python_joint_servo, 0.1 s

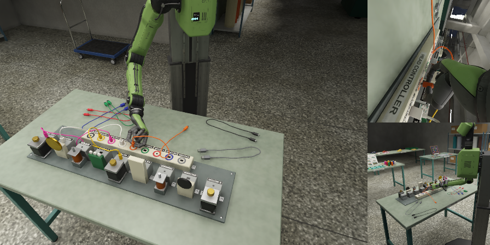R joints -13 28 89 -5 -45, 500 -385 67, 68 -61 -40, 68 73 2, 1, tips 18 35 106, 24 58 109, 6 45 62, -10 43 55. Torso joints 804. Base. Camera 1217 -281 796, -74 14 -66, 19 98 -1
arm.servo_j([-0.225, 0.494, 1.555, -0.088, -0.786])
arm.gripper.move(0.001)
arm.move_thumb(0.018, 0.035, 0.106)
arm.move_index(0.024, 0.058, 0.109)
arm.move_middle(0.006, 0.045, 0.062)
arm.move_ring(-0.010, 0.043, 0.055)
torso.move(0.804)
base.move(0.000, 0.000, 0.000)

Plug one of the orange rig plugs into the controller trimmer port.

arm.servo_j([-0.225, 0.489, 1.541, -0.082, -0.790])
arm.gripper.move(0.000)
arm.move_thumb(0.020, 0.056, 0.093)
arm.move_index(0.023, 0.036, 0.093)
arm.move_middle(0.006, 0.045, 0.063)
arm.move_ring(-0.010, 0.042, 0.056)
